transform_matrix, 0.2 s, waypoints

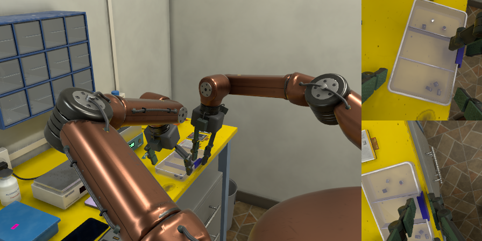R 825 5 44, 12 12 -99, -72 -67 -17, 28. L 808 113 33, 23 -25 -94, -73 -69 0, 127. Camera -134 358 620, 88 -26 -39, -29 -96 -1
right matrix: 0.685 -0.718 0.125 0.825 -0.728 -0.675 0.119 0.005 -0.001 -0.172 -0.985 0.044; gripper: 0.028
left matrix: 0.647 -0.726 0.235 0.808 -0.682 -0.688 -0.247 0.113 0.341 0.000 -0.940 0.033; gripper: 0.127

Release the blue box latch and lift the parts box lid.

right matrix: 0.685 -0.718 0.123 0.822 -0.728 -0.675 0.118 0.002 -0.002 -0.171 -0.985 0.045
left matrix: 0.647 -0.726 0.235 0.808 -0.682 -0.688 -0.247 0.113 0.341 0.000 -0.940 0.035; gripper: 0.115
